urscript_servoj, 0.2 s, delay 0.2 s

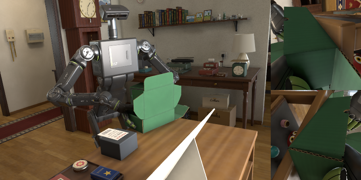R joints 16 47 -39 112 52 -34 -73, 475 -147 27, 78 2 -63, -6 100 -4, 8, tips 17 27 123, 18 50 123, 4 50 125, -12 50 120, -27 51 109. L joints 20 38 -54 117 7 -37 -32, 462 66 33, 83 6 -56, -8 100 -1, 0, tips 14 -39 124, 21 -51 126, 4 -51 123, -13 -51 122, -28 -48 109. Torso joints 420. Base. Camera 1386 -717 490, -82 52 -25, 55 83 -7
servoj([0.2734, 0.8176, -0.6820, 1.9575, 0.9090, -0.5931, -1.2826]) # right
rq_move(234) # right
set_thumb([0.017, 0.027, 0.123]) # right
set_index([0.018, 0.050, 0.123]) # right
set_middle([0.004, 0.050, 0.125]) # right
set_ring([-0.012, 0.050, 0.120]) # right
set_little([-0.027, 0.051, 0.109]) # right
servoj([0.3418, 0.6592, -0.9418, 2.0371, 0.1160, -0.6525, -0.5631]) # left
rq_move(255) # left
set_thumb([0.014, -0.039, 0.124]) # left
set_index([0.021, -0.051, 0.126]) # left
set_middle([0.004, -0.051, 0.123]) # left
set_ring([-0.013, -0.051, 0.122]) # left
set_little([-0.028, -0.048, 0.109]) # left
set_torso([0.420])
set_base([0.000, 0.000, 0.0000])

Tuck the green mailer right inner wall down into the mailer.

servoj([0.2431, 0.8083, -0.6795, 1.9380, 0.8684, -0.5726, -1.2806]) # right
rq_move(255) # right
set_thumb([0.019, 0.038, 0.120]) # right
set_index([0.020, 0.037, 0.116]) # right
set_middle([0.005, 0.042, 0.120]) # right
set_ring([-0.012, 0.051, 0.120]) # right
servoj([0.3234, 0.6607, -0.9406, 2.0244, 0.0997, -0.6324, -0.5600]) # left
set_thumb([0.020, -0.075, 0.105]) # left
set_index([0.018, -0.028, 0.115]) # left
set_middle([0.004, -0.045, 0.120]) # left
set_ring([-0.012, -0.045, 0.119]) # left
set_little([-0.027, -0.047, 0.109]) # left
set_torso([0.419])
set_base([0.000, 0.000, 0.0001])
